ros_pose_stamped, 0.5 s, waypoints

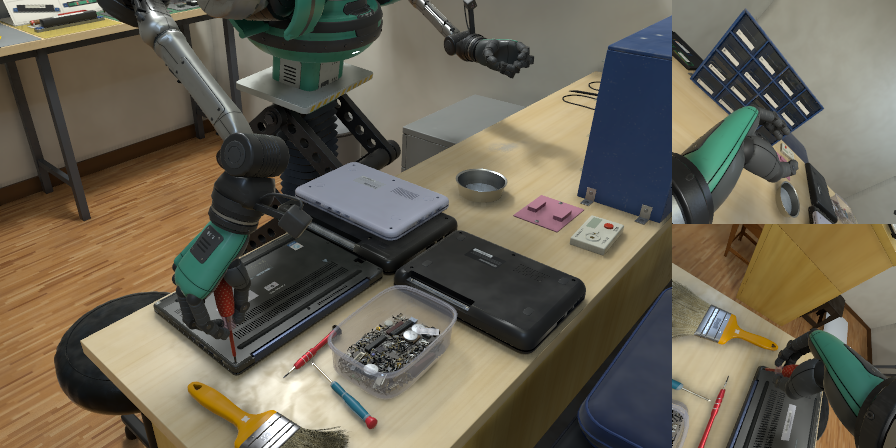R 318 -670 87, -1 22 -97, -35 -91 -21, 10, tips 16 33 124, 24 59 125, 6 57 125, -10 44 56, -22 42 50. L 363 212 207, 37 -93 -2, -93 -36 -3, 42, tips 15 -18 124, 23 -75 126, 6 -75 125, -10 -40 66, -21 -39 60. Base. Camera 765 -1092 584, -47 72 -51, 84 54 -2
right_pose: {position: {x: 0.3175, y: -0.6704, z: 0.0868}, orientation: {x: -0.978, y: 0.178, z: 0.023, w: 0.110}}
right_gripper: {position: 0.0098}
right_thumb: {thumb_x: 0.0158, thumb_y: 0.0329, thumb_z: 0.1240}
right_index: {index_x: 0.0239, index_y: 0.0589, index_z: 0.1250}
right_middle: {middle_x: 0.0063, middle_y: 0.0567, middle_z: 0.1246}
right_ring: {ring_x: -0.0099, ring_y: 0.0436, ring_z: 0.0559}
right_little: {little_x: -0.0216, little_y: 0.0423, little_z: 0.0505}
left_pose: {position: {x: 0.3627, y: 0.2118, z: 0.2067}, orientation: {x: 0.584, y: -0.412, z: 0.585, w: 0.385}}
left_gripper: {position: 0.0418}
left_thumb: {thumb_x: 0.0145, thumb_y: -0.0181, thumb_z: 0.1245}
left_index: {index_x: 0.0232, index_y: -0.0748, index_z: 0.1256}
left_middle: {middle_x: 0.0059, middle_y: -0.0749, middle_z: 0.1254}
left_ring: {ring_x: -0.0102, ring_y: -0.0404, ring_z: 0.0661}
left_little: {little_x: -0.0214, little_y: -0.0388, little_z: 0.0596}
base: {forward: 0.0000, left: 0.0000, turn_left: 0.000}

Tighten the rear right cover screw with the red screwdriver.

right_pose: {position: {x: 0.3194, y: -0.6688, z: 0.0842}, orientation: {x: -0.863, y: 0.491, z: -0.014, w: 0.118}}
right_gripper: {position: 0.0006}
right_thumb: {thumb_x: 0.0164, thumb_y: 0.0501, thumb_z: 0.1181}
right_index: {index_x: 0.0223, index_y: 0.0512, index_z: 0.1222}
right_middle: {middle_x: 0.0058, middle_y: 0.0512, middle_z: 0.1223}
right_ring: {ring_x: -0.0099, ring_y: 0.0436, ring_z: 0.0557}
right_little: {little_x: -0.0212, little_y: 0.0424, little_z: 0.0505}
left_pose: {position: {x: 0.3632, y: 0.2113, z: 0.2067}, orientation: {x: 0.584, y: -0.412, z: 0.584, w: 0.385}}
left_gripper: {position: 0.0420}
left_thumb: {thumb_x: 0.0146, thumb_y: -0.0182, thumb_z: 0.1245}
left_index: {index_x: 0.0232, index_y: -0.0749, index_z: 0.1255}
left_middle: {middle_x: 0.0059, middle_y: -0.0750, middle_z: 0.1254}
left_ring: {ring_x: -0.0102, ring_y: -0.0405, ring_z: 0.0656}
left_little: {little_x: -0.0211, little_y: -0.0388, little_z: 0.0596}
